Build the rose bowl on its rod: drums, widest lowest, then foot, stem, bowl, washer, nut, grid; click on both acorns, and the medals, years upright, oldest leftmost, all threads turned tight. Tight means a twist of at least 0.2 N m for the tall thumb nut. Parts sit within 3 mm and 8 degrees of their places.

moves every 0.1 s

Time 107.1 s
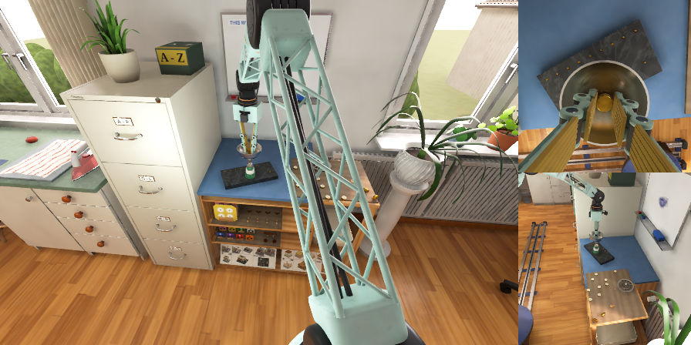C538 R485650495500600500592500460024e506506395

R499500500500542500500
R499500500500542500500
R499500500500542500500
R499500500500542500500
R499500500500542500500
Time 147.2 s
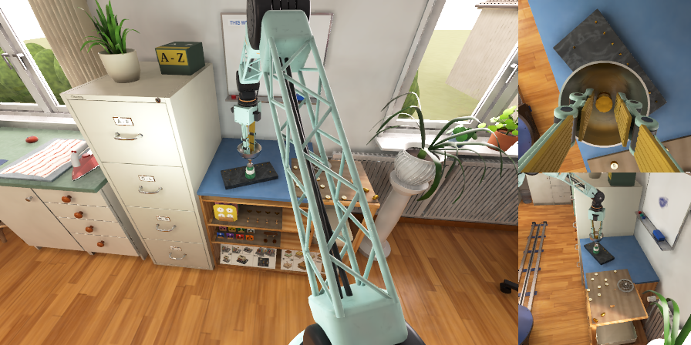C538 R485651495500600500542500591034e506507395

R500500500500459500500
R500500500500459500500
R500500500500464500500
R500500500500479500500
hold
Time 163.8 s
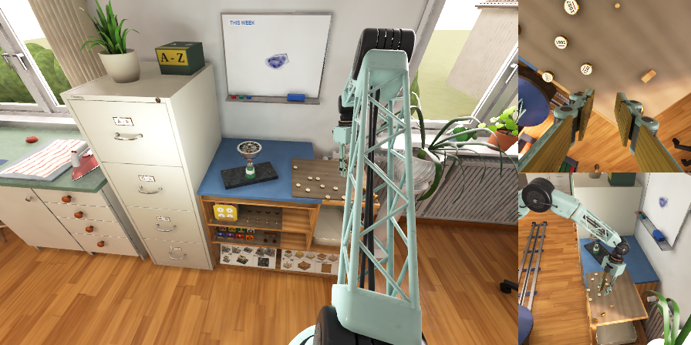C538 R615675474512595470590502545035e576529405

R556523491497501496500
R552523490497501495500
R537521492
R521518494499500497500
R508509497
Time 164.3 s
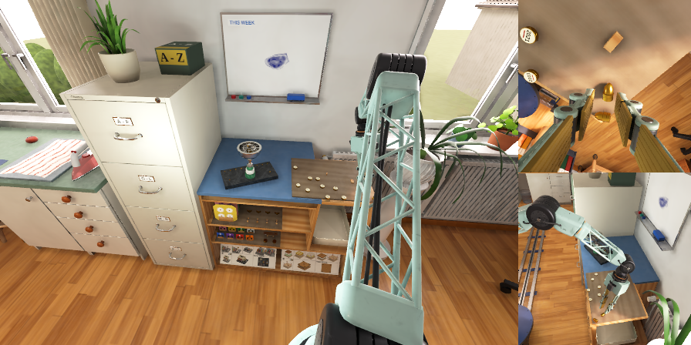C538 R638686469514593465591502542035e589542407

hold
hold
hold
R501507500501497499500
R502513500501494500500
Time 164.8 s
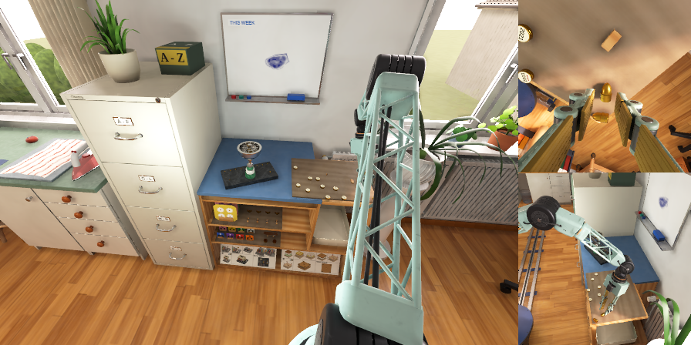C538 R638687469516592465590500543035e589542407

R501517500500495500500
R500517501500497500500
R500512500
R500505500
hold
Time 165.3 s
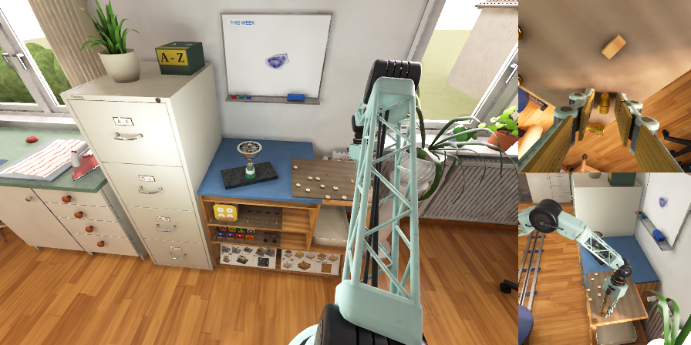C538 R639694469518592467587500549035e589546409

hold
hold
R500500500500500500474
hold
hold
hold
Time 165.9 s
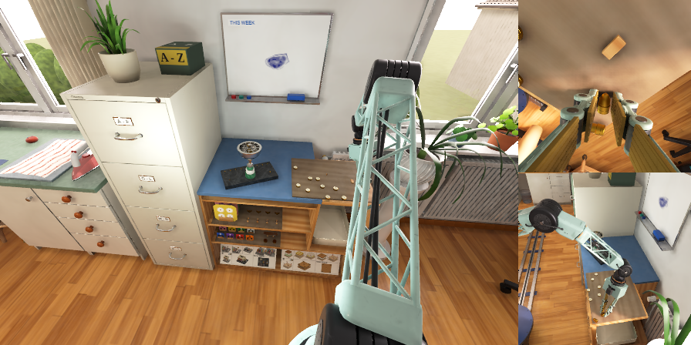C538 R639695469518593467587500549020e589546409

hold
hold
hold
hold
R494492503500500502500
R485484506500499505500
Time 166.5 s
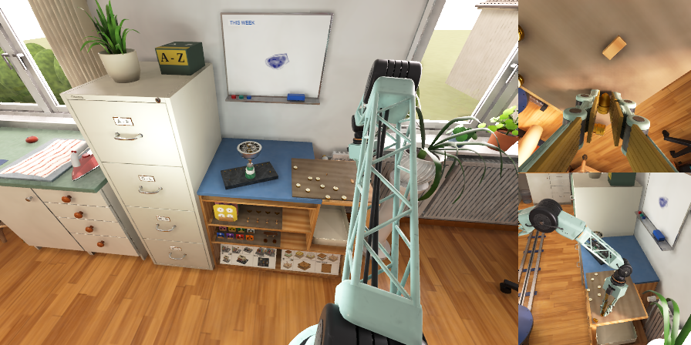C538 R638693469518593467587501549015e588545408

R466482506501498514500
R453487505502497521500
R466493503501498517500
R487498501
hold
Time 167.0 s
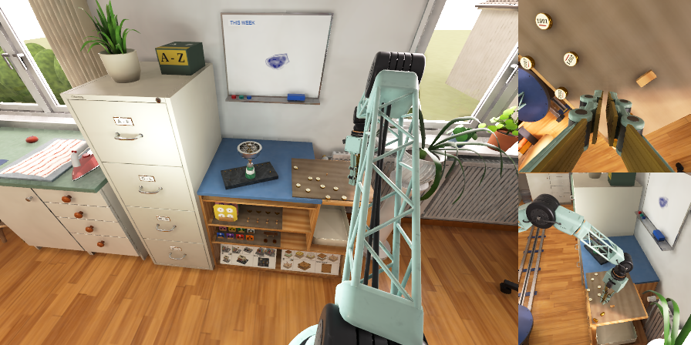C538 R623688471499595469583518553008e588541407

hold
hold
R502491500502500500540
R504481499505500499540
R509469497510500499540
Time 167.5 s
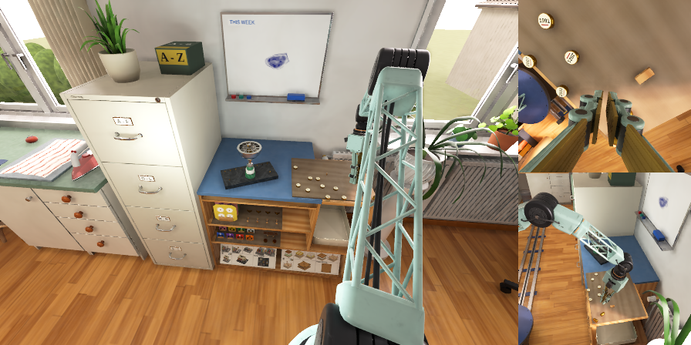C538 R624684471499596472583517553011e588537405

R513464496514500500540
R515460496516500500540
R514462496516500500540
R511474497512500500540
R508488498508500500534
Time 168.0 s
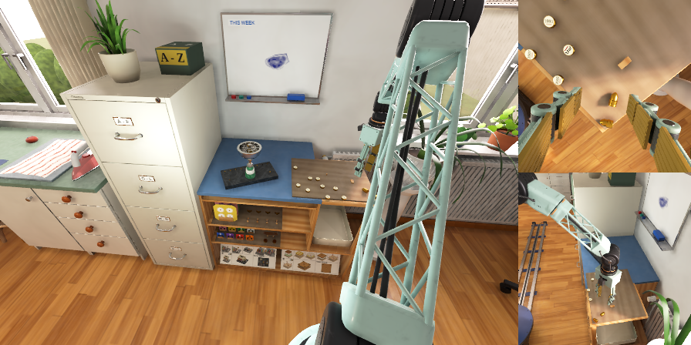C538 R630666469500600497583502555081e590510388

R504499500
hold
hold
hold
R500500500500500500460
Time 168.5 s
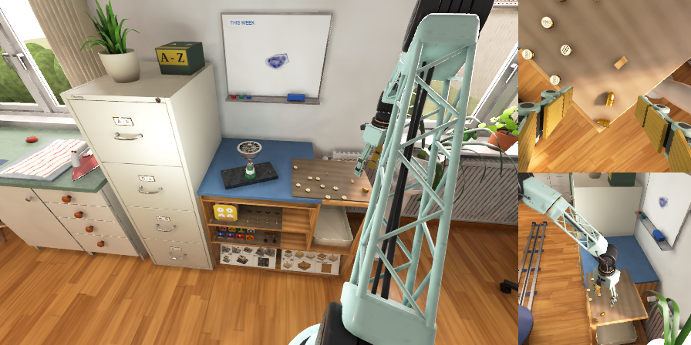C538 R632666469500600500583500555101e591508386

R501498500499501499460
R502499500496502498460
R506511499490503495460
R510526499484504491461
R512537499482505489500
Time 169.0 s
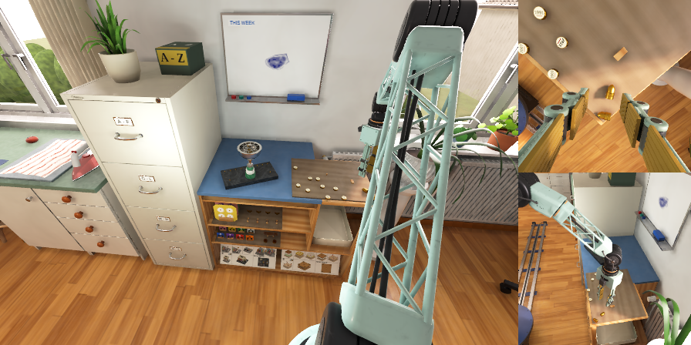C538 R634670469506599487586502552045e590517392

R512540499482505488500
R510537498485504489500
R506532499491502492500
R502519499
R501508500500500498500
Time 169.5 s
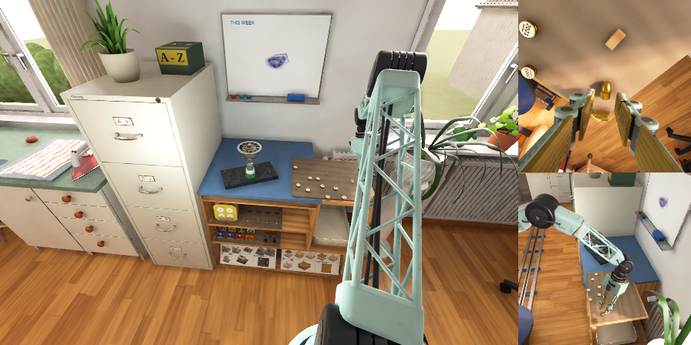C538 R638686468516593466589501546034e588541406

R500502500500500499500
hold
hold
R500507499
R500514500
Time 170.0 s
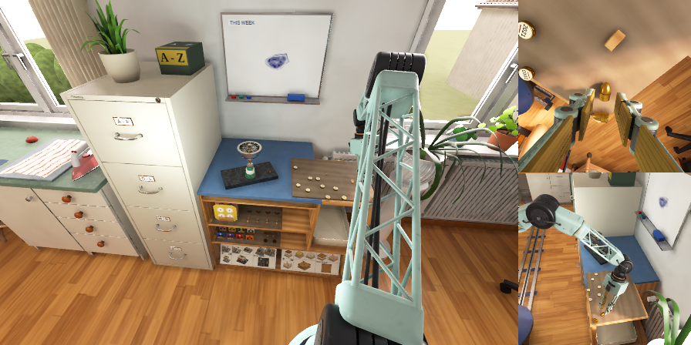C538 R638687468517592466589500546034e588541407

R500519500
R500517500
R500511500
R501505500
R500501500
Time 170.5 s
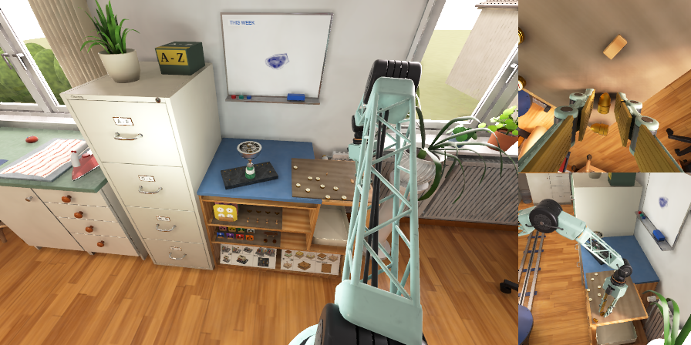C538 R638695468517592466589500546034e589546409

R500500500501499500475
R500500500
R500500500500500500500
hold
hold
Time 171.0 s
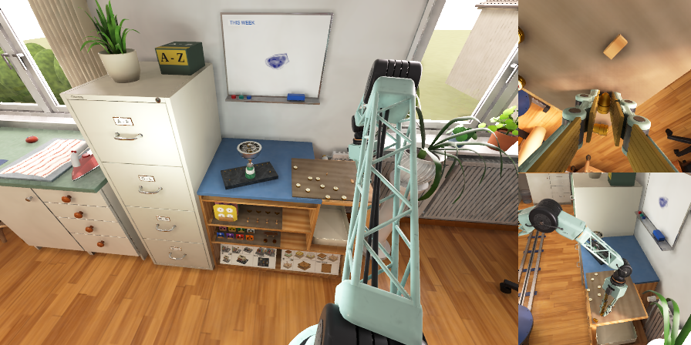C538 R638695468517592466589500546019e589546409

hold
hold
hold
R494492503500500502500
R485484506500499505500
R466481507501497514500
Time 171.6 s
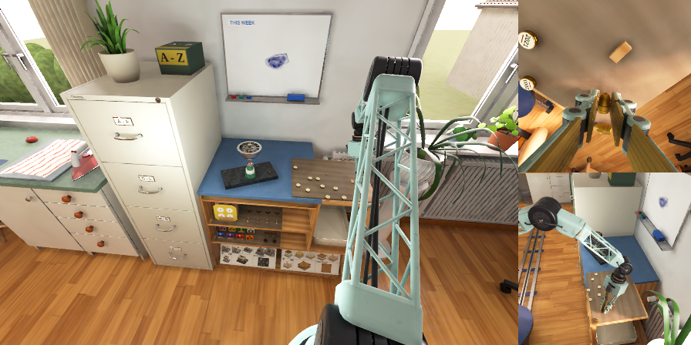C538 R633690470513593467588504547019e588544408

R449486505502496523500
R437492503503496530500
R432496503504496534500
R432498503506496536500
R432499502508497536500
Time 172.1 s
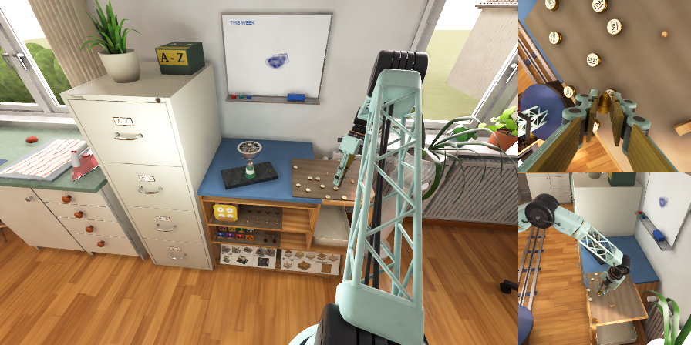C538 R600687472470591473571540558019e589540406

R432499501511499534500
R432499502513501533500
R432498502514502531500
R433498502515503530500
R432498502516504527500
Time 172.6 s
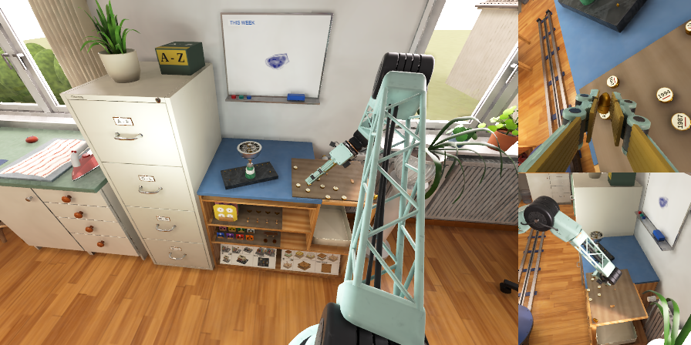C538 R563687473428569493546554570019e592541405

R433498502517506524500
R433498501517507521500
R433499501516508519500
R433499502516509516500
R433500502516509513500
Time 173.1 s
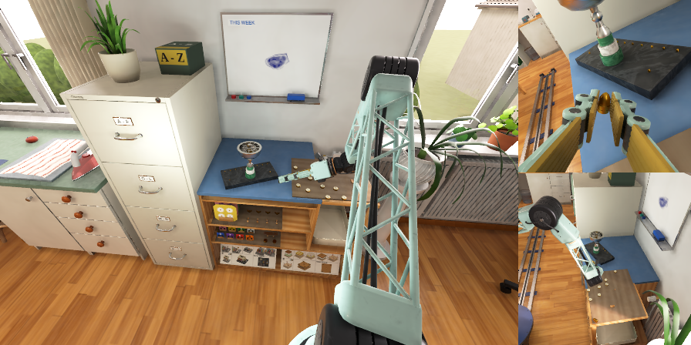C538 R527686474411542520539544580019e586544409

R433499501516509509500
R433499501516509506500
R433499501517508502500
R432500501518508499500
R432500501517508497500
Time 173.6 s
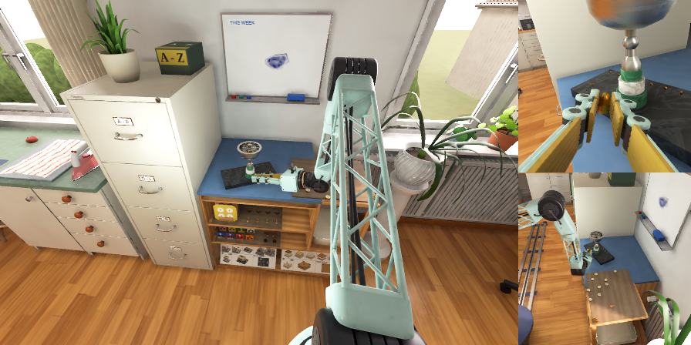C538 R491685475415528544550520584019e563545416

R433500502517509496500
R436503507514507495500
R441506512511506496500
R456506514506504498500
R472505512503503499500
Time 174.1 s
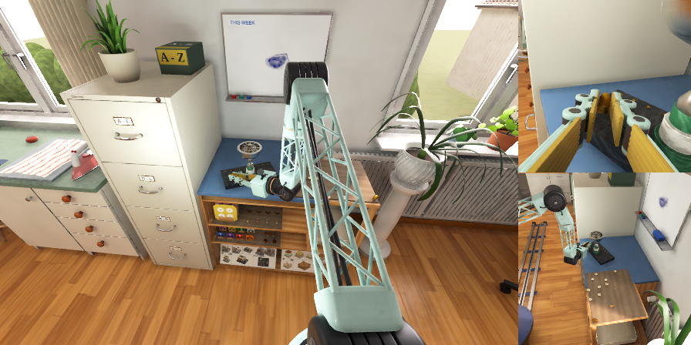C538 R463687481422524557559501581019e531549420

R488503507
R496501503
hold
hold
R499503499
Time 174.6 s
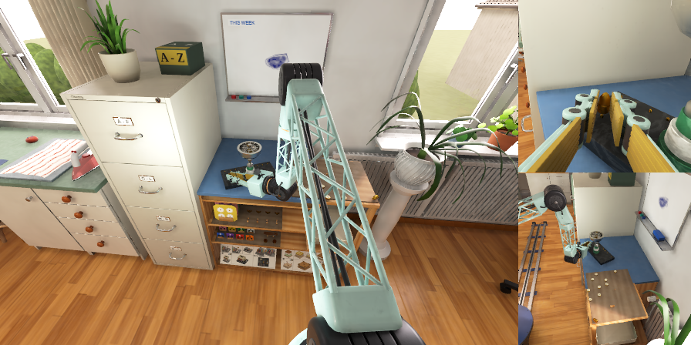C538 R461688482422524558560500580019e527550420

R499505499
R499505499
R500504499
R500505500
R500507500
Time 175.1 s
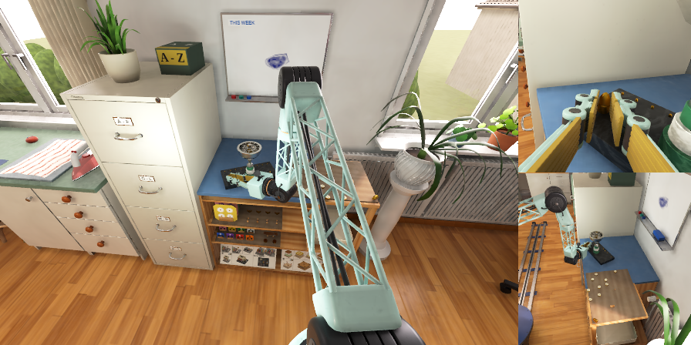C538 R461690482422524558560500580019e527552421

R500507500
R500505500
R500505500
R499506500
R499507500
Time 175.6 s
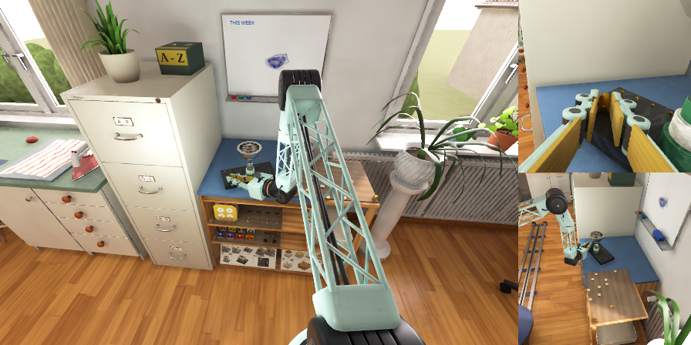C538 R461691482422522558560500580019e527554422

R499507500499500499500
hold
R499506500
R499502499
R499499499
